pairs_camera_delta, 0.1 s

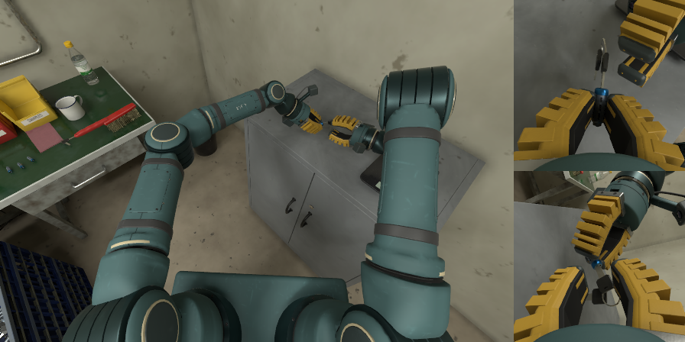R 254 -140 757, -81 -38 45, -3 -74 -67, 25. L 202 -159 790, 81 36 45, -6 83 -55, 10. Camera 643, 0 -56 -83

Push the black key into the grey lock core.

R: position x=+10 y=-1 z=-2 rotation rx=-9.0 ry=-2.4 rz=-0.8 grip=-2 | L: position x=+0 y=+0 z=+0 grip=-1
